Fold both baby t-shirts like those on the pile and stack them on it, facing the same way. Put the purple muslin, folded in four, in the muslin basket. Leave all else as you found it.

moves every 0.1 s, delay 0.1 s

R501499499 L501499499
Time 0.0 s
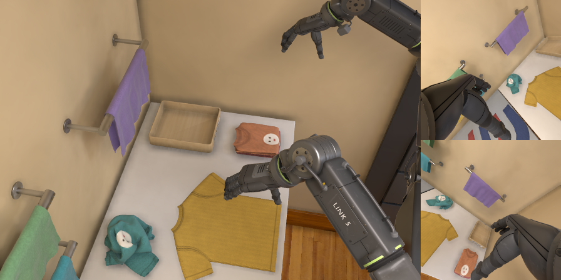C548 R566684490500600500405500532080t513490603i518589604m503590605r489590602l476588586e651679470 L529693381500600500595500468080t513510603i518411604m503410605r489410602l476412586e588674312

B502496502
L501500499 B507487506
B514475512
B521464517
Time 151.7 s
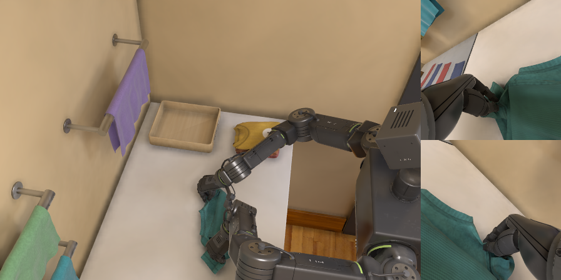C548 R502825469498600500402498517000t512534605i518543606m503540606r490538603l477539592e586776513 L513822416515599508587483546000t512467605i519457606m502461605r489462603l477460592e534733360

R506477499500498501500e501489507 L499481496499509503500
R507477499500498501500e501488507 L499480496499510503500
R507475499500498501500 L500478496499510503500
R508474498500498501500 L500477496499511503500
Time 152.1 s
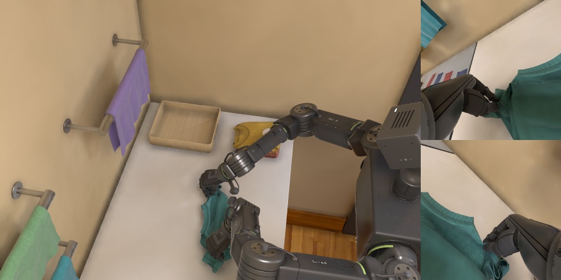C548 R504817469497600500401497515000t512534605i518543606m503540606r490538603l477539592e586772515 L512816415512599505592487536000t512467605i519457606m502461605r489462603l477460592e534727357

R508472498500497501500 L500476496499511504500
R509472497 L500475496498512504500
R509471497500497501500e500483507 L500475496498512504500e506481490
R510470496501497501500e499477509 L500474495499512504500e507480488
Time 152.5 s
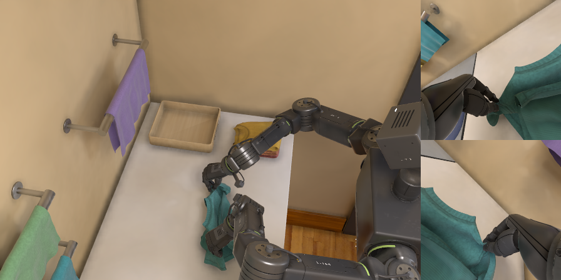C548 R507807468496600500401496512000t512534605i518543606m503540606r490538603l477539592e587768518 L512807414508600502597492523000t512466605i519457606m502461605r489462603l477460592e536721353

R511470496501496501500e499473509 L500473495499512504500
R512470495500496501500e501473509 L501471494500513504500
R513469495500495501500e503473509 L502470494500513503500
R514469494500495501500e503472508 L504470493500513503500
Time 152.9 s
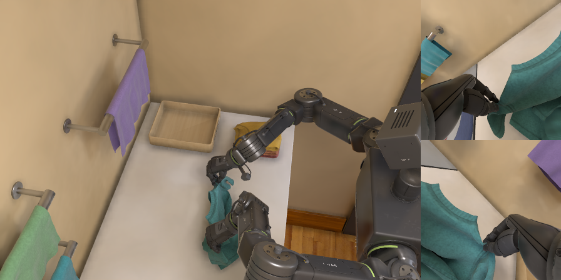C548 R510797467494600500400494507000t512534605i518543606m503540606r490538603l477539592e588759522 L511798412503600500600497508000t512466605i519457606m502461605r489462603l477460592e539714347

R515468493500495501500e504471508 L505469493500512504500
R516468493500495501500e505474507 L507469492501513504500
R517468492500494501500e506472507 L508469492501513504500
R517469492500494501500e506474505 L509469491501513503500
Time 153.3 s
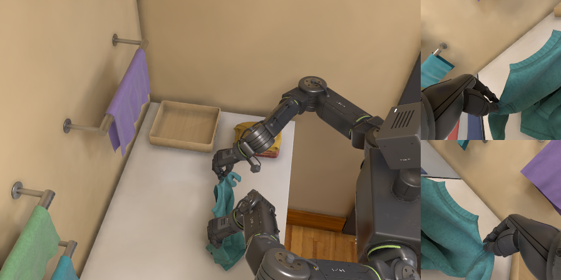C548 R515786465492600500400492501000t512534605i518542606m503540606r490538603l477539592e590749524 L513787410499600501600501492000t512466605i519457606m502461605r489462603l477460592e544708339

R517469492500494500500 L510469491500513503500
R517469492500494500500 L510468492500513504500
R518471493500494501500e509477503 L510470492500513504500
R517471493500494501500e509475504 L510471493501512504500
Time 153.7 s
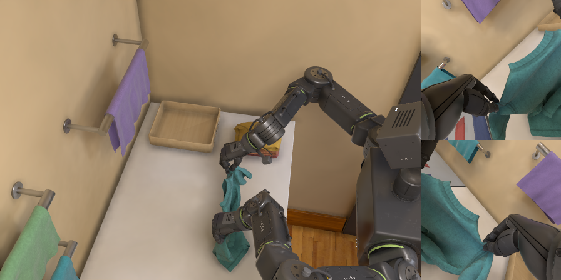C548 R521775462491600500401491494000t512534605i518542606m503540606r490538603l477539592e592741526 L516776407494600502597506476000t512466605i519457606m502461605r489462603l477460592e549703330

R517472493500495501500e510475504 L510472493501512503500
R515472494499495501500e509479502 L510472494501511503500
R514474495499495501500 L509474494501510502500
R513475495500494502500 L509475495501509502500
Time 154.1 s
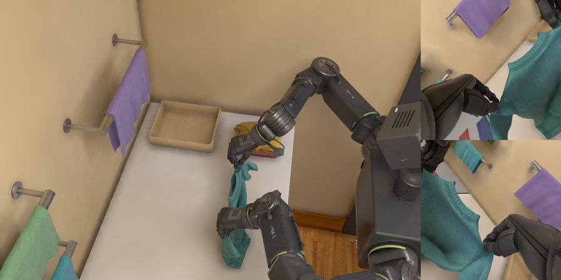C548 R526766460489599498401489487000t512534605i518542606m503540606r490538603l477539592e596733527 L519766405490599504592510463000t512466605i519457606m502461605r489462603l477460592e555701322

R513476496500494502500 L509476495501508502500
R513477496500495502500 L509477495501507502500
R512478496499495502500 L508478495501506502500
R512479496499495502500 L508479496501506501500
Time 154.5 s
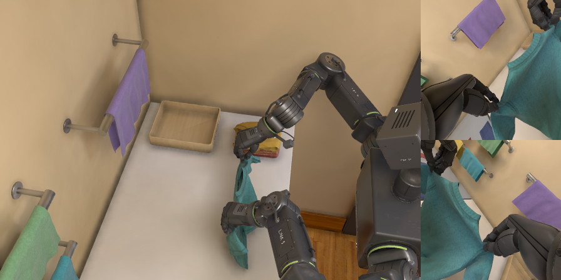C548 R531757459487599497403487481000t512534605i518542606m503540606r490538603l477539592e599731528 L522758404488599506588513454000t512466605i519457606m502461605r489462603l477460592e559700316

R511480497500495501500 L508481496501506501500e511497490
R510482497500496501500 L509482496501505501500
R509483497500496501500 L508483496501505502500
R509484497499496502500 L508484496500505502500
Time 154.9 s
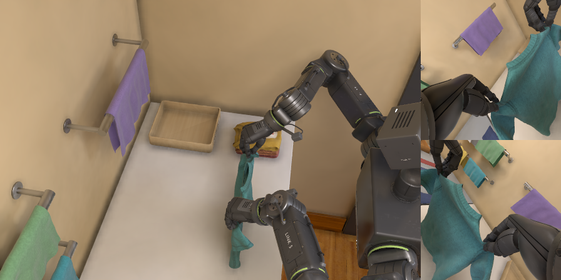C548 R534751458485599496404485476000t512534605i518542606m503540606r490538603l477539592e601729529 L524751403487599508585515449000t512466605i519457606m502461605r489462603l477460592e563699312

R509485498500496502500 L507485497500505501500
R508486498500497501500 L507487497500505501500
R507488498500497501500 L506488498501504501500
R504492499 L505492498
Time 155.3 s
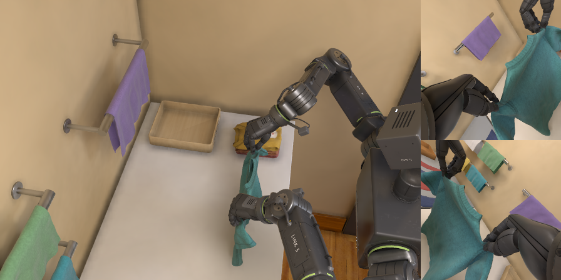C548 R537746457484599495406483472000t512534605i518542606m503540606r490538603l477539592e602728529 L526746402486599509581517444000t512466605i519457606m502461605r489462603l477460592e565700310

hold
hold
hold
hold
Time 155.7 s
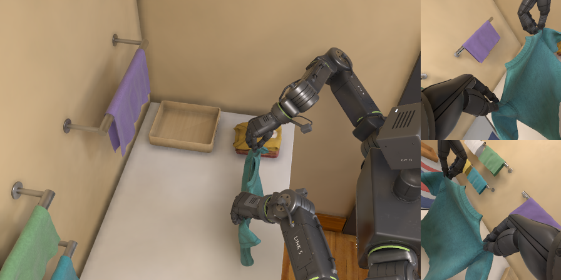C548 R537744457483598495406483470000t512535605i518542606m503540606r490538603l477539592e602728529 L527745402486598510580517443000t512466605i519457606m502461605r489462603l477460592e566700309

hold
hold
hold
hold
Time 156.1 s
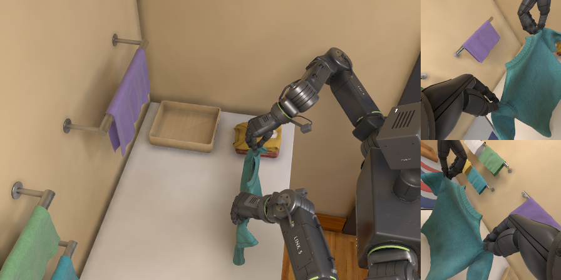C548 R537744457483598495406483470000t512535605i518542606m503540606r490538603l477539592e602728529 L527745402486598510580517443000t512466605i519457606m502461605r489462603l477460592e566700309

hold
hold
hold
hold
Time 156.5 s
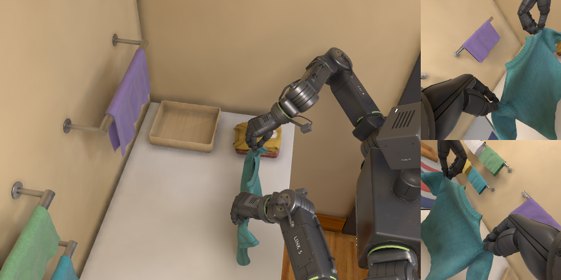C548 R537744457483598495406483470000t512535605i518542606m503540606r490538603l477539592e602728529 L527745402486598510580517443000t512466605i519457606m502461605r489462603l477460592e566700309

hold
hold
hold
hold
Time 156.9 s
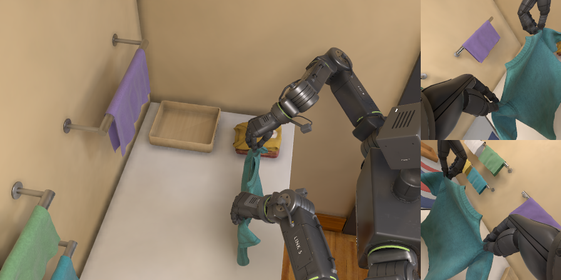C548 R537744457483598495406483470000t512535605i518542606m503540606r490538603l477539592e602728529 L527745402486598510580517443000t512466605i519457606m502461605r489462603l477460592e566700309

hold
hold
hold
hold
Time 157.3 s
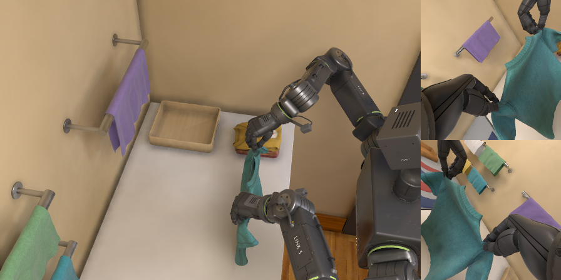C548 R537744457483598495406483470000t512535605i518542606m503540606r490538603l477539592e602728529 L527745402486598510580517443000t512466605i519457606m502461605r489462603l477460592e566700309

hold
hold
hold
hold
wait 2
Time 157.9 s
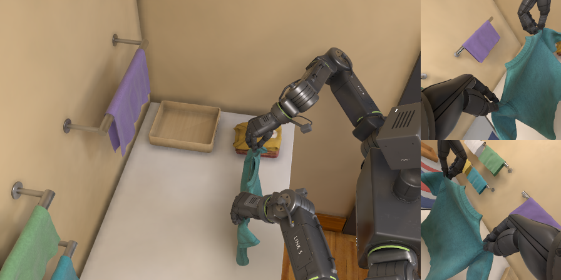C548 R537744457483598495406483470000t512535605i518542606m503540606r490538603l477539592e602728529 L527745402486598510580517443000t512466605i519457606m502461605r489462603l477460592e566700309

hold
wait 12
R503503499500501500500 L502503499
R504508499 L503508499
R504512499500502500500 L503512499
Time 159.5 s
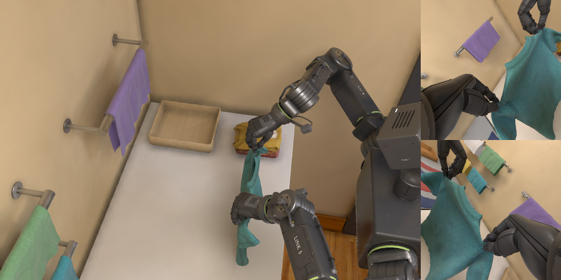C548 R538745457483598495406483471000t512535605i518542606m503540606r490538603l477539592e603728529 L527746402486599510580517443000t512466605i519457606m502461605r489462603l477460592e566700309

R503513499500503500500 L503513499
R502514499500503500500 L502515499
R502515499500503500500 L501516499
R499517500500503500500 L498516500e495502503
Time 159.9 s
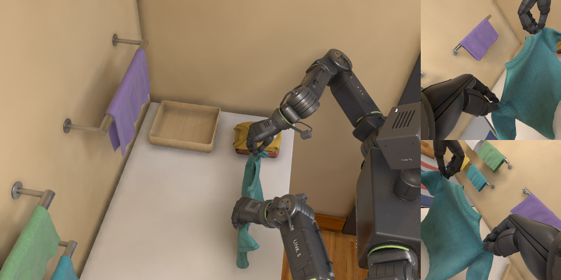C548 R538750457483598495405483475000t512535605i518542606m503540606r490538603l477539592e603730530 L528751402486598510580517443000t512466605i519457606m502461605r489462603l477460592e564702309

R495517501500503499500 L495517500499499499500
R489517502500503499500 L490517502499497499500
R484518503501503499500 L484518502499496499500
R480519504501504499500e490503497 L479519503
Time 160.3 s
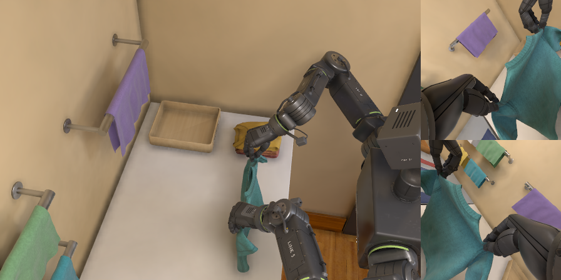C548 R535757457484599496404484478000t512535605i518542606m503540606r490538603l477539592e601732529 L524758402487599509582516445000t512466605i519457606m502461605r489462603l477460592e561703312

R478520505501504499500 L477520503499497499500
R477521506500504499500 L477522503499496499500
R477523506500504499500 L476523503499495499500
R475525506500505499500 L475524504499495499500
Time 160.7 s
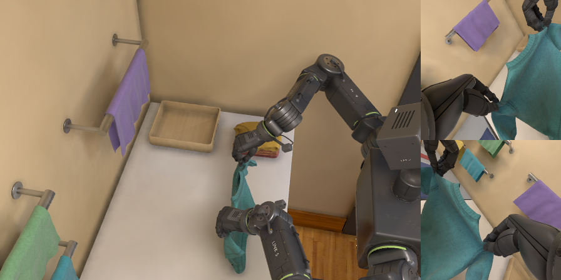C548 R526765459486599497403486483000t512535605i518542606m503540606r490538603l477539592e597734528 L516765403488599507585514448000t512466605i520457606m502461605r489462603l477460592e555706316

R474526506501505499500 L473525504499495499500e483510516
R473527506501505499500 L472527504499495499500e483511517
R473527506501505498500 L472528504500495499500e483512518
R473528506500505498500 L472528504499495499500
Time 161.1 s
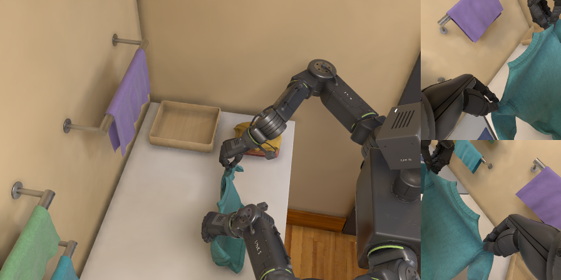C548 R517774461488599499401488488000t512535605i518543606m503540606r490538603l477539592e591738525 L506775405490599505588511453000t512466605i520457606m502461605r489462603l477460592e549709322

R472528507500506498500 L472529504499494498500
R472529506500506498500 L472529505499494498500
R472530506500506497500 L471529505499494498500
R472529506501506497500 L472529504499494498500
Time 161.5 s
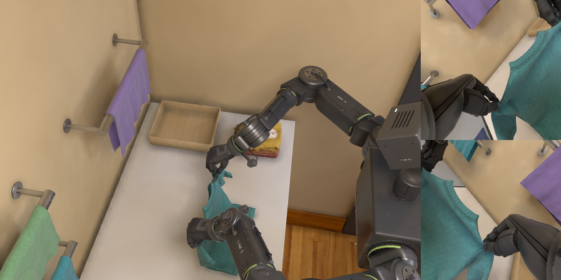C548 R507785463492600499400492495000t512535605i518543606m503540606r490538603l477539592e585742521 L496785407493600503591508459000t512466605i520457606m502461605r489462603l477460592e543715329

R473528506501506498500 L473528504499494498500
R475527506501505498500 L475527504499495497500e486525518
R476525505500505497500 L476525504499495497500e488524517
R478524505500505497500 L477524503499495497500e489523518
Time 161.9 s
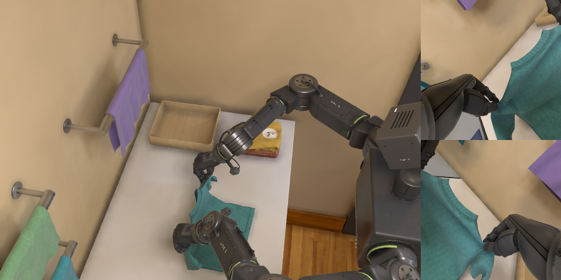C548 R497795465496600500400496502000t512535605i518543606m503540606r490538603l477539592e579746516 L486795408497600501594503465000t512466605i520457606m502461605r489462603l477460592e538722335

R479522505500505497500 L478523502498495497500
R481521505500504497500 L480521502498496497500
R482520504500504497500 L482519503499496497500
R483518504500504497500 L483518503499496498500
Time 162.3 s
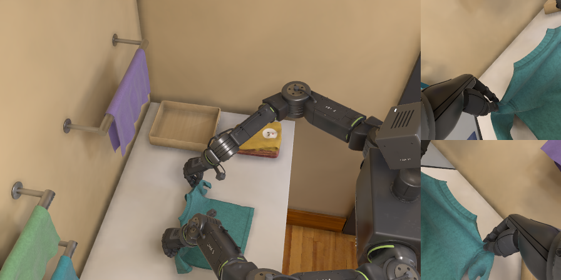C548 R490803467501600500400501507000t512535605i518543606m503540606r490538603l477539592e573749511 L479803409501600499595498470000t512466605i520457606m502461605r489462603l477460592e535729342

R485517503500504497500e486505484 L485517502499496498500
R486514503500503497500 L486515502499497498500
R488512503500503498500 L488513501500498498500
R493507502 L493508501500498499500
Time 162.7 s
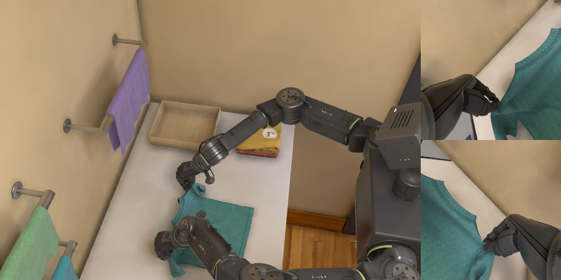C548 R485809468505600499401505511000t512535605i518543606m503540606r490538603l477539592e569751506 L474810410505600499596495474000t512466605i520457606m502461605r489462603l477460592e534734347

R497503501
L500500499
hold
hold
